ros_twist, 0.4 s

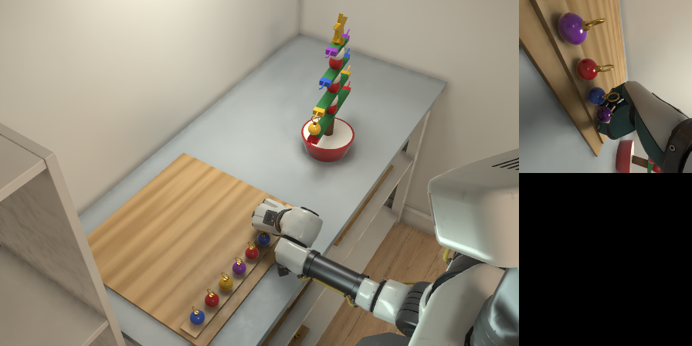R 491 -437 32, 9 -59 -80, 99 15 0, 30, tips 15 24 124, 21 69 125, 4 69 125, -12 66 122, -28 67 110. Base. Camera 62 316 1074, 38 -60 -70, -85 -53 0

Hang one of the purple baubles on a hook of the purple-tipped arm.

twist: {linear: {x: -0.001, y: -0.001, z: 0.033}, angular: {x: 0.00, y: 0.00, z: 0.00}}
gripper: {position: 0.013}
thumb: {thumb_x: 0.002, thumb_y: 0.005, thumb_z: -0.001}
index: {index_x: -0.001, index_y: -0.010, index_z: -0.003}
middle: {middle_x: 0.000, middle_y: -0.009, middle_z: -0.003}
ring: {ring_x: 0.000, ring_y: -0.006, ring_z: 0.000}
little: {little_x: 0.000, little_y: -0.003, little_z: 0.000}
cmd_vel: {linear: {x: 0.000, y: 0.000}, angular: {z: 0.000}}
